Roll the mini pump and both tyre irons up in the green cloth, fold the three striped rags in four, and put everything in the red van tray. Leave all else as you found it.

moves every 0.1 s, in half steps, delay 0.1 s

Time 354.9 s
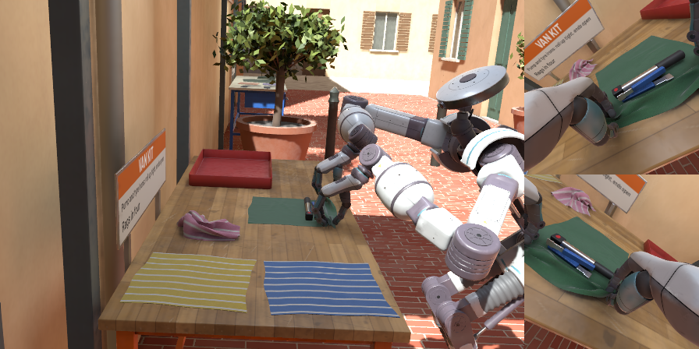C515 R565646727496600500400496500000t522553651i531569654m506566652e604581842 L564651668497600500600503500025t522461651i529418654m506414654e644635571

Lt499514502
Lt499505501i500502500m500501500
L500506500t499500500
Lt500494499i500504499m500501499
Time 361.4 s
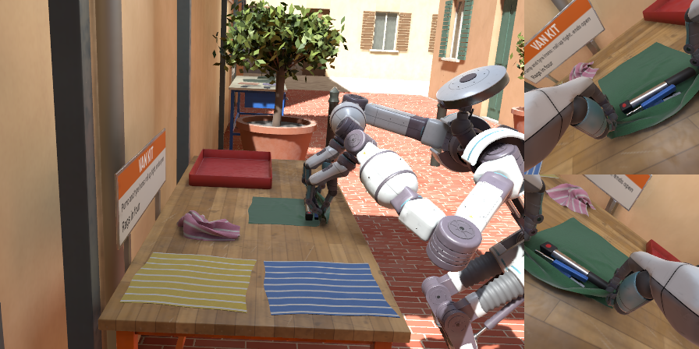C515 R555642727505600500400505500000t522553651i531569654m506566652e603579840 L555642669505600500600495500000t521447651i529432654m505434652e631632578

R476498499499500494500 L477498500501500496500
R476498499499500494500 L477498500502500494500
R477500500501500493500e495494491 L479500501501500493500
R477500500501500493500 L477500500499500492500e480496515
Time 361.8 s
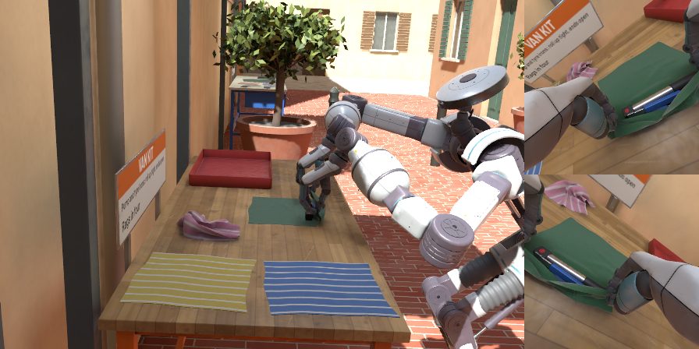C515 R550641726510599500401510499000t522553651i531569654m506566652e602579838 L550641669510600500600490500000t521447651i529432654m505434652e627632581

R474500500501500493500 L477500500499500492500
R474498500499500492500 L477498500501500493500
R477504500499500492500 L480504500501500493500
R477502500501500493500 L477502500501500493500
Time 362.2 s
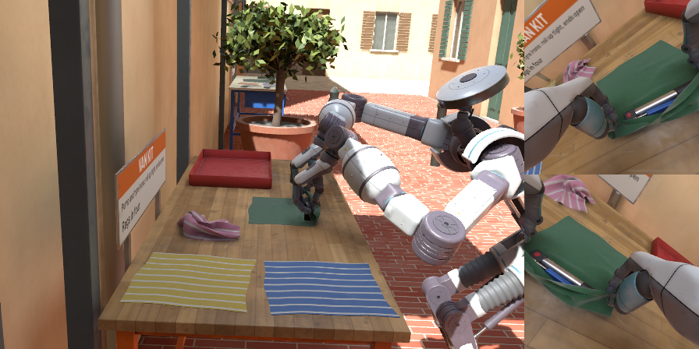C515 R545641726517599500401517499000t522553651i531569654m506566652e601579836 L545642669516599500599484500000t521447651i529432654m505433652e624631584

R482502501499500494500 L482502501499500494500
R487500500501500496500 L487500500498500496500
R494500501
R497498500500500500500
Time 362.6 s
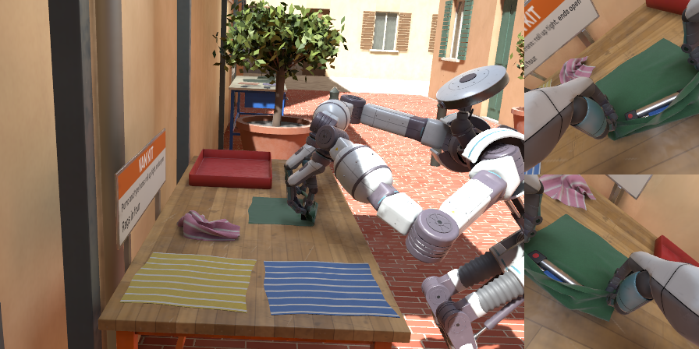C515 R542642726521598501402521499000t522553651i531569654m506566652e600579834 L542642669520598500598480500000t521447651i529432654m505433652e621631587

hold
R500500500
L500502500501500498500
hold
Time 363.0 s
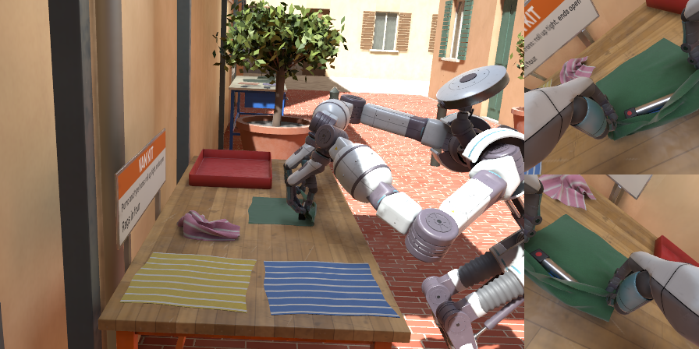C515 R541642726521598500402521499000t522553651i531569654m506566652e600579834 L542642669520598500598480500000t521447651i529432654m505433652e621631586

hold
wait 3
L498500499
R494500501500500497500 L494500501
R489502501 L490500500500500497500
